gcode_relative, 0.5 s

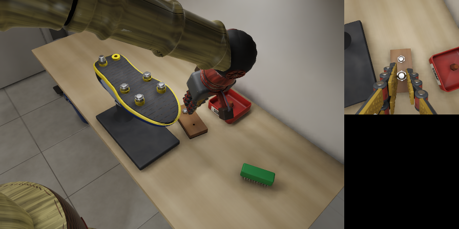R 598 -21 105, 11 44 -89, 98 -22 1, 17. Camera 255 -394 632, 39 54 -75, 81 -59 -1

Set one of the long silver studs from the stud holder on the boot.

G91 G1 X-15.9 Y50.5 Z106.2 A11.0 B-2.8 C-11.6 S11.9
